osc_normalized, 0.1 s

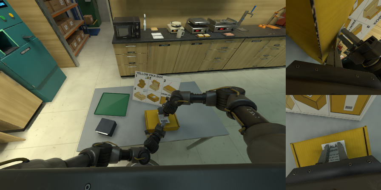R 521 -177 98, 35 3 -94, 7 -100 0, 26. L 426 -173 100, 78 -56 -27, 34 2 94, 0. Base. Camera 126 -2 812, 64 -1 -77, -2 -100 0

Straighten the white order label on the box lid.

[0.000, 0.000, 0.000, 0.000, 0.000, 0.000, 0.53, 0.000, 0.000, 0.000, 0.000, 0.000, 0.000, 0.77, 0.000, 0.000, 0.000]
